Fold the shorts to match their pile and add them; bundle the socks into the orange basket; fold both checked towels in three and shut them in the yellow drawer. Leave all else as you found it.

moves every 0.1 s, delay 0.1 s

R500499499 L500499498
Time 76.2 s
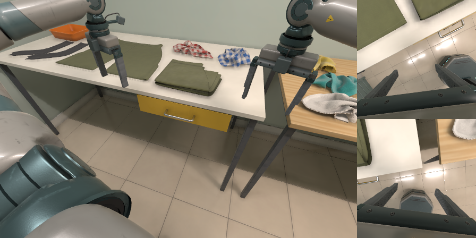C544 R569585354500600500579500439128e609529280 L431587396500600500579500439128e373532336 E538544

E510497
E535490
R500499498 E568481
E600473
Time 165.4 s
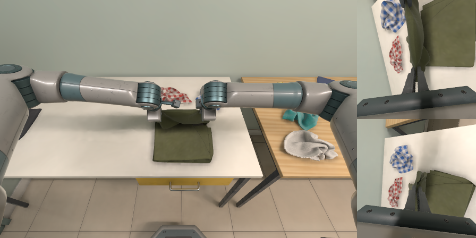C550 R525641377500585553502553415007e608576325 L475641376500585553503553415007e392567329 E500550

hold
R500499499
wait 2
R500495501 L500495501
R500491503 L500491502
R500485506499500499500 L499485505500500500500
R499481507 L499480507499500500500
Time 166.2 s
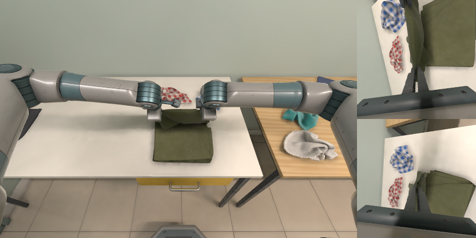C550 R525639378500585553502553415007e608575326 L475639377500585553503553415007e392566329 E500550

R499476510498500500500 L499477511498500500500
R499475512498500500500 L499475512498500501500
R500475514498500500500 L499475514498500501500
R500476515498500500500 L500475515498500500500
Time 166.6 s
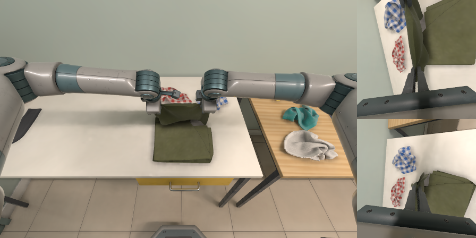C550 R525632382500586550503550414007e607569327 L475632381500586551502551414007e392560330 E500550

R500477516498500500500 L499477516498500500500
R499478517498500500500 L499479516498500500500
R499480517498500500500 L499481517498500500500
R499482517498500500500 L500482517498500500500
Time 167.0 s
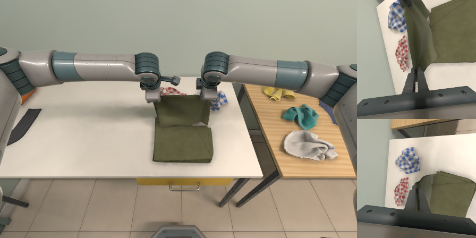C550 R525625387500588548503548412007e606565329 L474625386500588548502548412007e393556331 E500550

R500484518498500500500e490488506 L499484518498500500500
R500486519498500499500e490488506 L499485519
R500487521498500500500 L499486521499500500500
R500488523498500500500e492494504 L499488523498500500500e512492505
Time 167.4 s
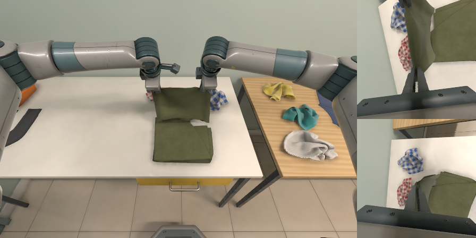C550 R525620394500589545503545411007e603561330 L474620392500589545502545411007e395553331 E500550

R500488525498500500500e485494507 L499488525
R500488526e483492508 L500489526498500500500
R499489526499500500500e482493508 L499490526
R499491526499500500500 L499491526498500500500
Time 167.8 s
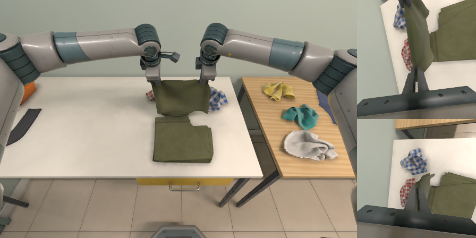C550 R525616404500591542503542409007e598557333 L474616402500591542502542409007e399550333 E500550

R499492525498500500500 L499492525
R500494524 L499494524498500500500
R500498522499500500500 L500498522
R500503521499500500500 L500503521499499500500
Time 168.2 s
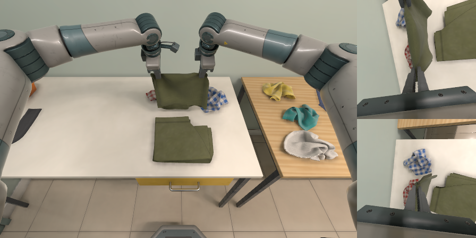C550 R524614412500592540503540408007e593556335 L474614410500592540502540408007e403549335 E500550

R499512519499500500500 L499512519
R500518517499500499500 L499518517499500501500
R500523512 L499522512
R500523506 L500523507
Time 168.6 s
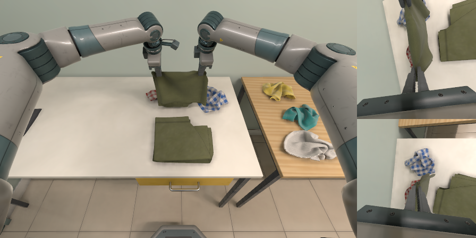C550 R524618419500592538503538408007e588558336 L474618418500592538502538408007e408552336 E500550

R500522498500500500500 L499522499
R500520492 L499521493
R500519487 L499519487
R500519484 L500518484e495509498
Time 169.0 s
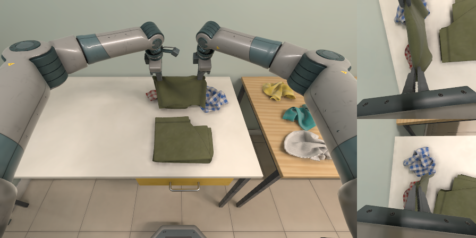C550 R524627420500593538503538407007e587563336 L474627418500593538502538407007e409558336 E500550

R500515485 L500514484
R500511486 L500511485
R500506491 L500506490
hold
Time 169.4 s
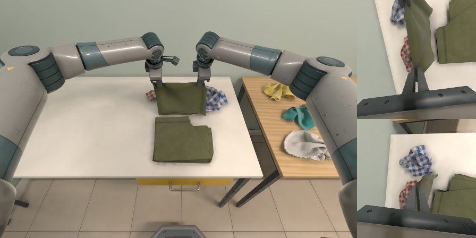C550 R524632415500593538503538407007e590566335 L474632414500592538502538408007e407559335 E500550

R500499498
hold
hold
hold
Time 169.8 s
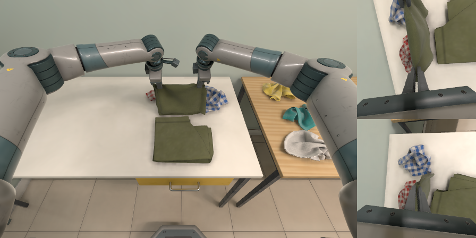C550 R524633415500593538503538407007e590566335 L474633413500592538502538408007e407559335 E500550

hold
R500497498
hold
hold
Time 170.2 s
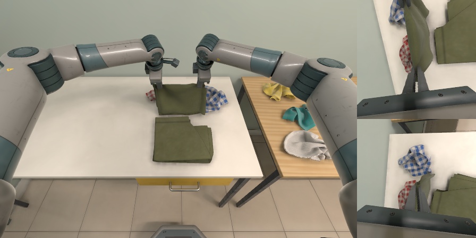C550 R524633415500593538503538407007e590566335 L474633413500592538502538408007e407559335 E500550

hold
hold
hold
hold
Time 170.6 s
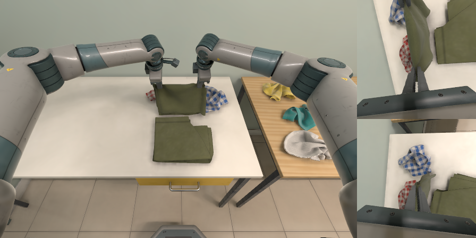C550 R524632415500593538503538407007e590566335 L474633413500592538502538408007e407559335 E500550

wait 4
R500499496 L500499495
R500499492501500500500 L500499491
R500500486 L500499486501500499500
R501500481502500500500 L500499482
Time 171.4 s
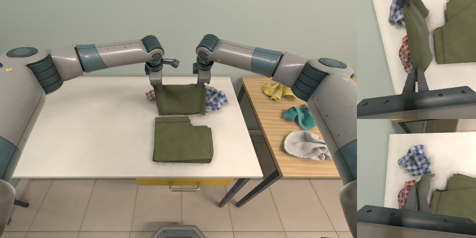C550 R524633413500592538503538408007e591566334 L474633411500592538502538408007e405559335 E500550

R501500477 L500500478502499499500
R501500475502501500500 L500500475502499500500
R501500474502501500500 L500500474502499500500
R500501474503500500500 L500500474502500500500
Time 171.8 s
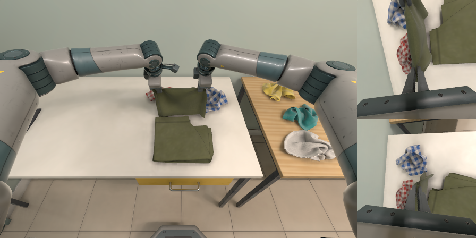C550 R524633405501591541502541409007e596567333 L474633404500591541503540409007e401560333 E500550

R500500474503500500500 L500500474503500500500
R501501474503500500500 L500501474503500500500e490500496
R501500474503500500500 L501500474503500500500
R501500474503500500500 L500500474503500500500
